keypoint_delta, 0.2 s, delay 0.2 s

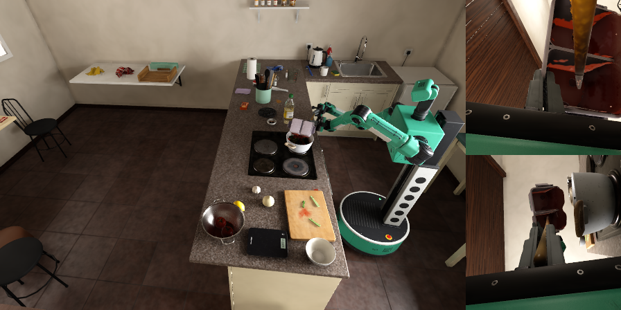R 646 1130 1822, -71 -14 -69, -8 99 -11, 9. L 542 1047 1571, -90 -37 -25, -23 86 -46, 3. Base. Camera 1305, -2 65 76, 100 3 0

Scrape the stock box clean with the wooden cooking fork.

R497495485499507500500491502 L500500500501495502499502498 B500500500
